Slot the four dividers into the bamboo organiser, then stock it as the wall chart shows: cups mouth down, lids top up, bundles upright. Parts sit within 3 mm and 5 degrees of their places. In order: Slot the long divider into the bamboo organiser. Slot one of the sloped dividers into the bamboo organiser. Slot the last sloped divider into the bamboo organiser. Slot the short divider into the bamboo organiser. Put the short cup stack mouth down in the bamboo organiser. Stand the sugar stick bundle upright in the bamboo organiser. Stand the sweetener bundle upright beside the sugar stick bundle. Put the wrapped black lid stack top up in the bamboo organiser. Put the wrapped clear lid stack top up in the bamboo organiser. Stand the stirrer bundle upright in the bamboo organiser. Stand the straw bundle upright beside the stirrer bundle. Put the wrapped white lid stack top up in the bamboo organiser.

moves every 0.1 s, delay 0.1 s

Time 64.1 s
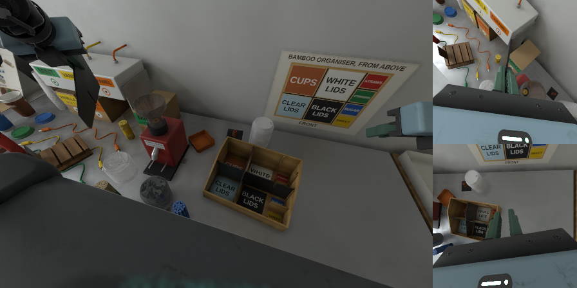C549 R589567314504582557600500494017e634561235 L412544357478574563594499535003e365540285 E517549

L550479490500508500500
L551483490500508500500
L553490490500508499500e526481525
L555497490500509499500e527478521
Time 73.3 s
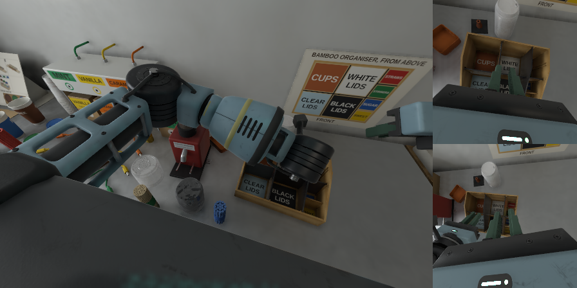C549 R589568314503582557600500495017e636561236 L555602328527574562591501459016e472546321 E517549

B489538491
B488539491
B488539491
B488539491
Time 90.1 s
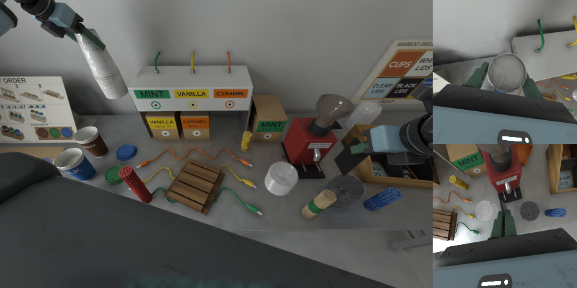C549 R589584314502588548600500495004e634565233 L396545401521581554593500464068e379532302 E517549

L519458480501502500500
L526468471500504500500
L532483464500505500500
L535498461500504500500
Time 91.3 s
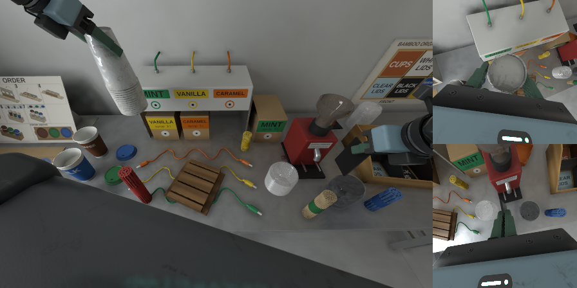C549 R589583314502588548600500495004e634565233 L433540361528581551587501451068e368534289 E517549

L520521478
L513514485500502500500
L507508492
L503504496e499498498
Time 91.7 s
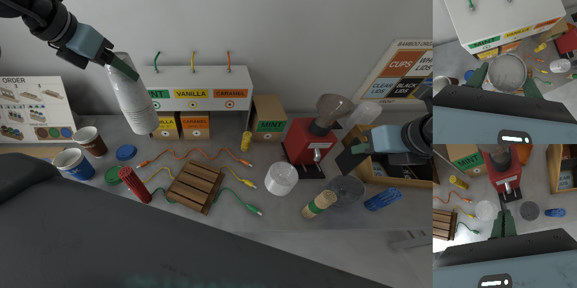C549 R589583314502588548600500495004e634565233 L442549351530581550585501448068e366537287 E517549

Le499497498
L500499500
hold
hold
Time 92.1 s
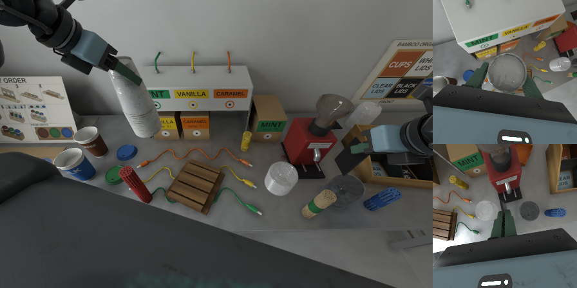C549 R589584314502588548600500495004e634565233 L443551350530581550585501448068e366537286 E517549

hold
B500497501
B501492502
B502487503
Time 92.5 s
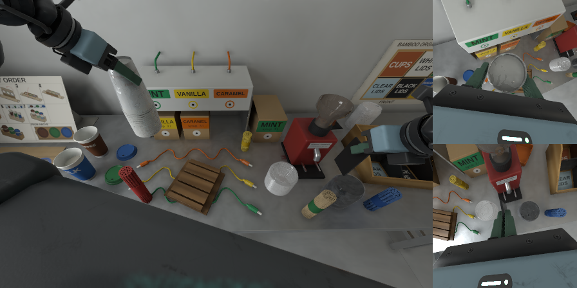C549 R589584314502588548600500495004e635565233 L443551350530581550585500448068e366537287 E517549

B502482504
B503478505
R501500499 B503474507
B504470508
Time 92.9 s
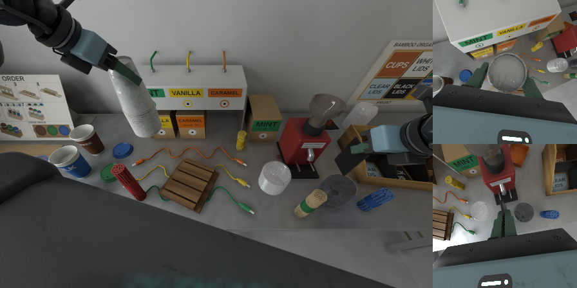C549 R589584314502588548600500495004e633565233 L443551351530581550585500448068e365537287 E517549

B504467508
B504465508
B504464509
B505464509
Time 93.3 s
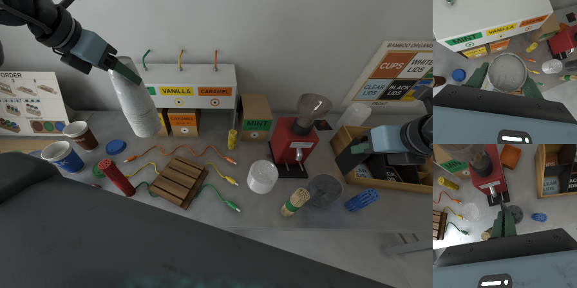C549 R589584314502588548600500495004e632565233 L443551350530581550585501448068e364537287 E517549

B505464509
B504465509
B504467509
B504469508
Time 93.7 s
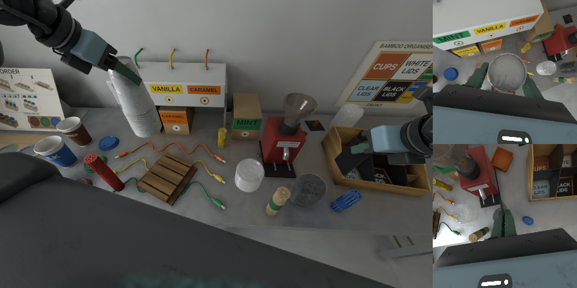C549 R589584314502588548600500495004e632565233 L443551350530581550585501448068e364537287 E517549

B503472507
B503476506
B503481504
B502486503
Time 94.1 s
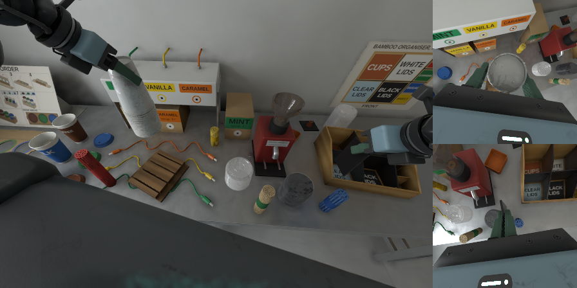C549 R589584314502588548600500495004e633565233 L442550351530581550585501448068e365537287 E517549

B501491502
B500496502
B500498501
B500497501
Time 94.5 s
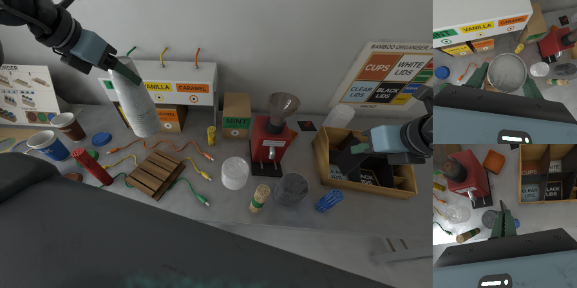C549 R589584314502588548600500495004e634565233 L442550350530581550585501448068e366537287 E517549

B501494501
B502491502
B502488503
B502485504
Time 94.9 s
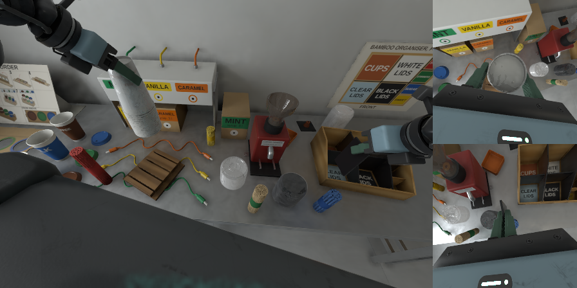C549 R589584314502588548600500495004e634565233 L443550351530581550585500448068e366537287 E517549

B503483505
B504480505
B504478505
B504476506
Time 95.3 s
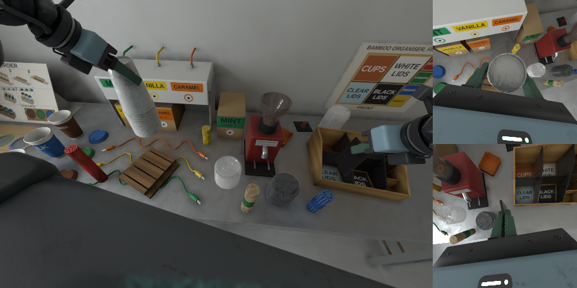C549 R589584314502588548600500495004e633565233 L443551351530581550585500448068e365537287 E517549

B504474507
B504471508
B505470508
B506468508
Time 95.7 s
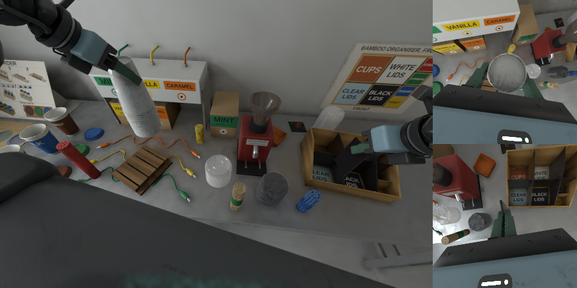C549 R589584314502588548600500495004e633565233 L443551351530581550585500448068e365537287 E517549

B506466509
B506465509
B506464509
B506463510
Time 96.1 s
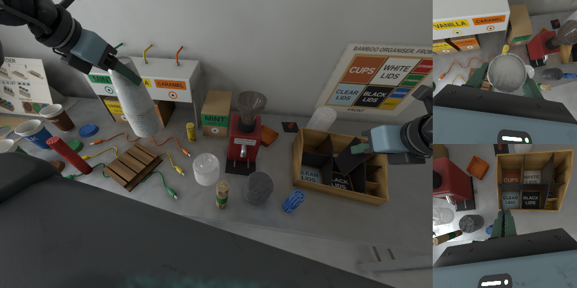C549 R589584314502588548600500495004e632565233 L443551350530581550585501448068e364537287 E517549

B506462510
B507461510
B507460510
B507460511
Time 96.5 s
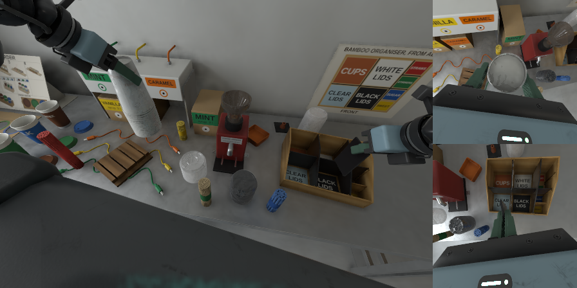C549 R589584314502588548600500495004e632565233 L443550351530581550585500448068e364537287 E517549

B507460511
B507461510
B506461510
B506461510
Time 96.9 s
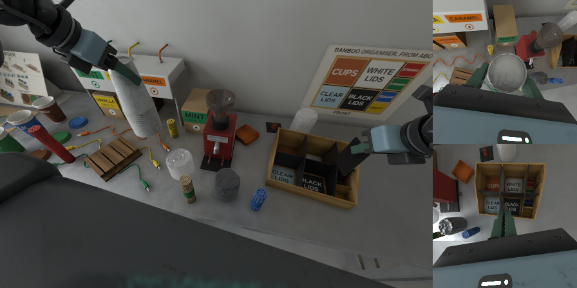C549 R589584314502588548600500495004e632565233 L443550350530581550585501448068e364537287 E517549

B506462510
B507463510
B506463510
B506465509
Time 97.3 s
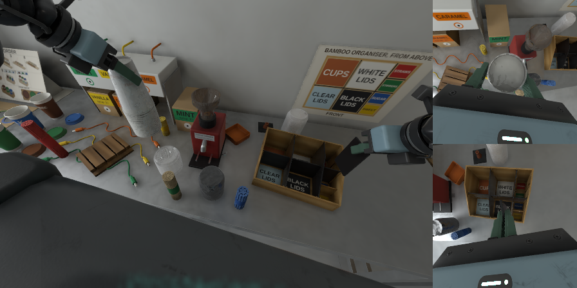C549 R589584314502588548600500495004e632565233 L443550351530581550585501448068e364537287 E517549

B506466508
B506468508
B505470508
B504472508
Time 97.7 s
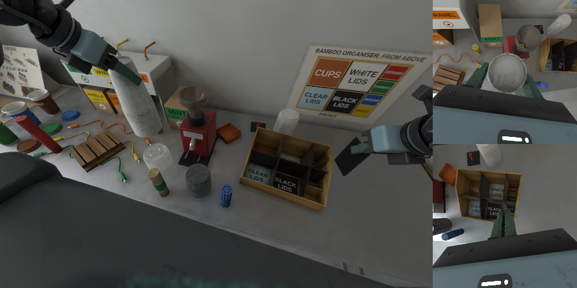C549 R589584314502588548600500495004e633565233 L443550350530581550585501448068e365537287 E517549

B504473507
B504475506
B504478506
B503481505
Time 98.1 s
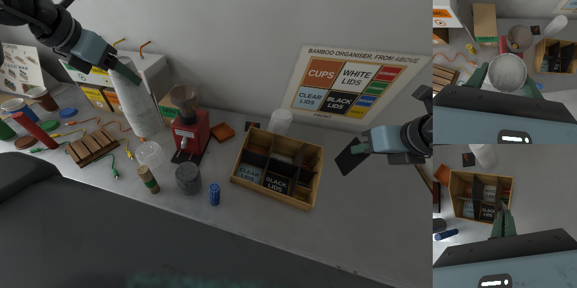C549 R589584314502588548600500495004e633565233 L443550351530581550585501448068e365537287 E517549

B503483504
B503485504
B502488504
B501491503
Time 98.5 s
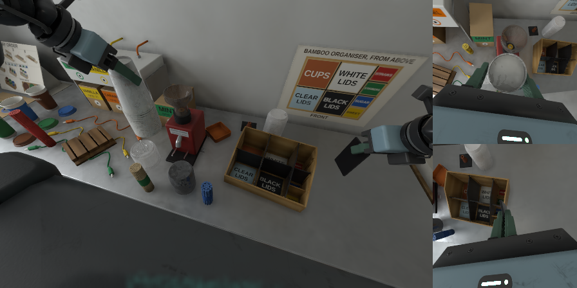C549 R589584314502588548600500495004e634565233 L443550351530581550585501448068e366537287 E517549

B501494501
B501496500
hold
hold
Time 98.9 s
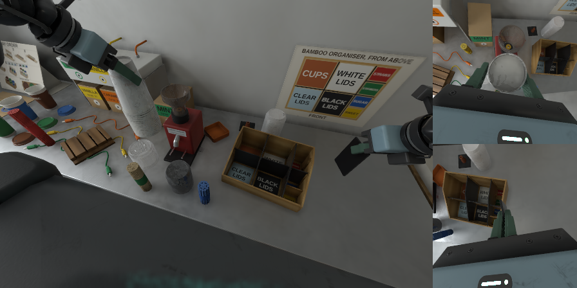C549 R589584314502588548600500495004e634565233 L443550351530581550585501448068e366537286 E517549

hold
R498501503500497500500 L509500496
R498503506500493500500 L522500493500501500500
R498506509500489500500 L535500491500502500500
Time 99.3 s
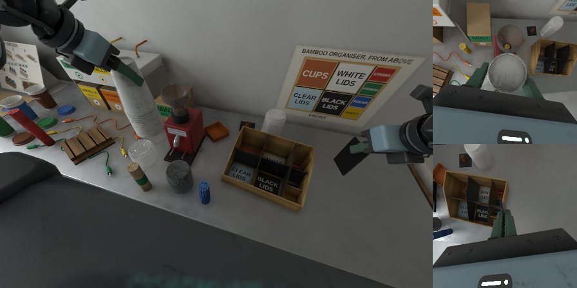C549 R589584315501588548600500498004e635565233 L446551349530581550585500448068e367536287 E517549

R497508512500486500500 L544500490500502500500
R495508514500483500500 L549502490500503500500
R494508514500482500500 L552504491500503500500e531482530
R494508514501482500500 L553506495500503500500e535482530
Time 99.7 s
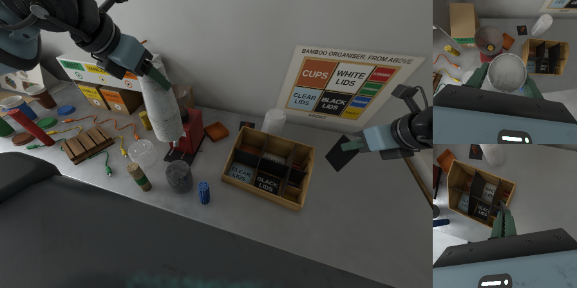C549 R587587320490588547598500520004e633566235 L465551345532582548583500444068e375531298 E517549

R495508514501483500500 L554507498500503500500
R495508514500483500500 L554510502500503499500
R494508514500482500500 L553512505
R495508514500482500500 L551514509500502500500
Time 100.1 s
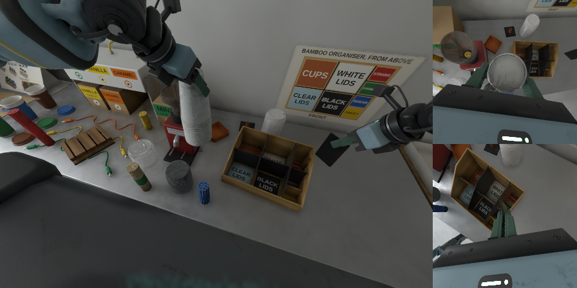C549 R585591326478588542589500545004e631568238 L488555345534581547581500441068e392525311 E517549

R495509514500482500500 L550515512500502500500e545497521
R495508513500482500500 L549516515500502500500e543498517
R495508513501483499500 L547517518501502500500
R495508513501483499500 L546518520501502499500
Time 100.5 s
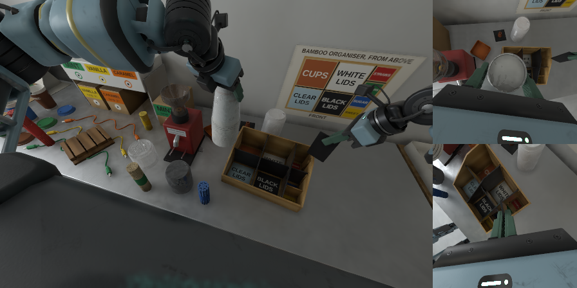C549 R582595332467588534573501568004e628570244 L510562351535582546579501439068e412524320 E517549

R495510513500482500500 L544519522500502499500
R495508513500483500500 L541517522
R496507512500485500500 L538516519500501500500
R497506509500487500500 L529512515501501500500
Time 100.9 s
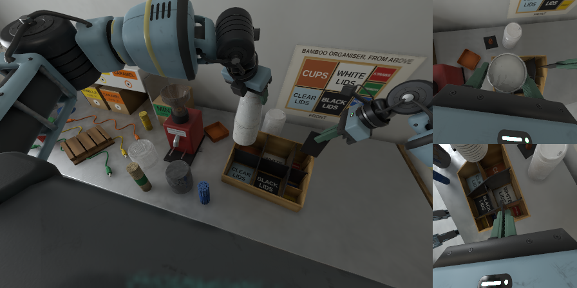C549 R580599338460588525554501584004e623571251 L529570360536582545578500437068e431529325 E517549

R497504506500490500500 L519508511
R498502503500495499500 L510504506
R499501501500498499500
L500499501
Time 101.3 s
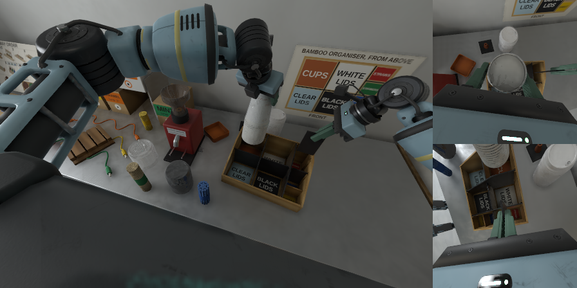C549 R579600340457588520543501590004e620570256 L537573364536581546577501437068e441531326 E517549

hold
R500500501
hold
R500500500
